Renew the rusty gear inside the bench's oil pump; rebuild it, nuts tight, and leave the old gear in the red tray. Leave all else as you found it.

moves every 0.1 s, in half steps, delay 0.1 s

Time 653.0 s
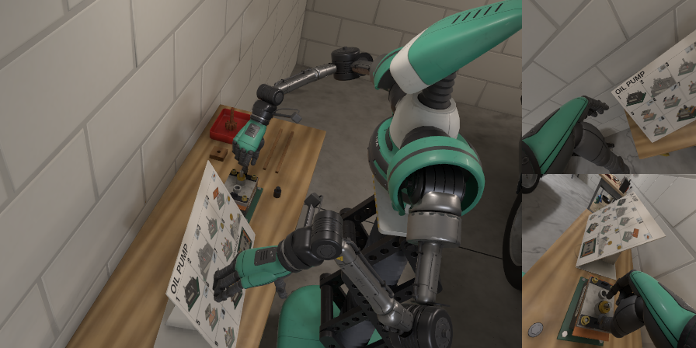C542 R521750536499600500453499412017t515525624i515569625m507543574r490540566l479539560e591699614 L518698389500600500600500492096t515512623i521394624m504394625r487393622l472396602e600708380

R590566518501486497500t501500500i500499500m499500501r499500500l501500500
R585568516502486499500t501504499i501495499m499500500r500500499l500500499
R573560512502488499500t501508498i501492498m500500497r500500497l500500497
R556548509499492498500t500499500i500501500m500500501r500500501l500500501
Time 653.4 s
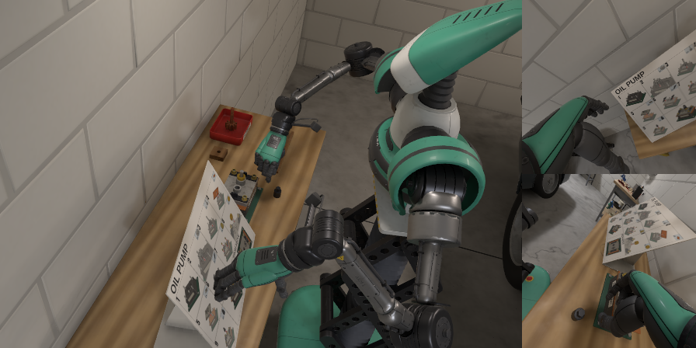C542 R539763539500600501461501408012t516527623i516566624m506543574r490540565l479539559e603696619 L518698389500600500600500492096t515512623i521394624m504394625r487393622l472396602e600708380

R532534505499496498500t500502500i500499500m501500500r500501500l501500500
R512522504t499495502i499505502m500500502r500500502l500500502
R503510501l500500501
hold
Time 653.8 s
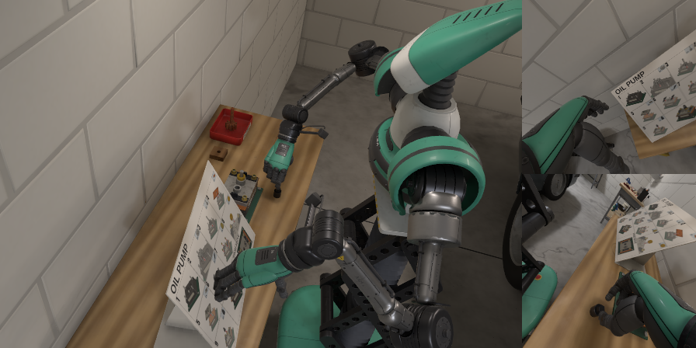C542 R545769541501600500464501407012t515528624i516566625m507543573r490540566l479539559e607696620 L518698389500600500600500492096t515512623i521394624m504394625r487393622l472396602e600708380

R500500500m500500501
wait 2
R498508501500502500500
R498518504501504502500
R499524503500504500500
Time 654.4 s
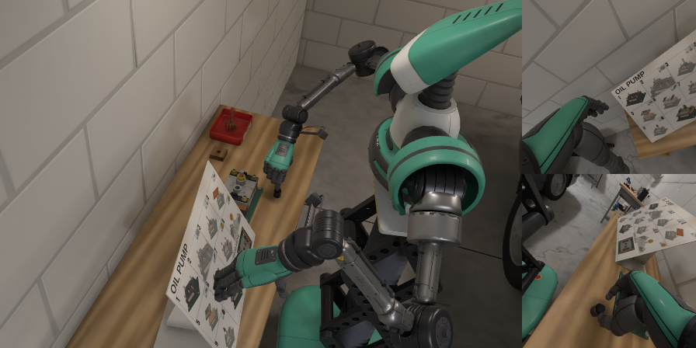C542 R545770541501600500463501407015t515526625i515568626m506543574r490540566l478539560e607696620 L518698389500600500600500492096t515512623i521394624m504394625r487393622l472396602e600708380

R500520500
R500516500
R500510500
hold
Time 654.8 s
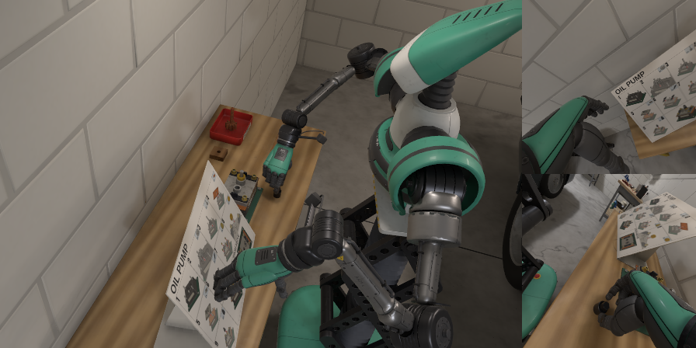C542 R545774541501600500462501408015t515526625i515568626m506543574r490540566l478539560e607698619 L518698389500600500600500492096t515512623i521394624m504394625r487393622l472396602e600708380

R500502500
Rt500504500i500497500
Rt500506500i500491500
Rt500506500
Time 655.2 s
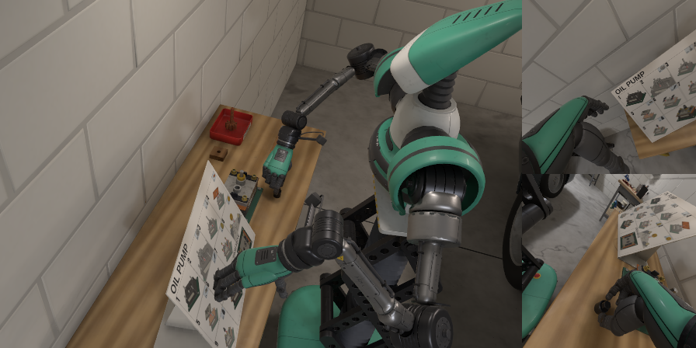C542 R545775541501600500462501408014t515526625i515567626m506543574r490540566l478539560e607698619 L518698389500600500600500492096t515512623i521394624m504394625r487393622l472396602e600708380

Rt500505500
Rt500505500i500500499
Rt500504499i501495499
R500498500t501508497i502491497m500500498r500500498l500500498
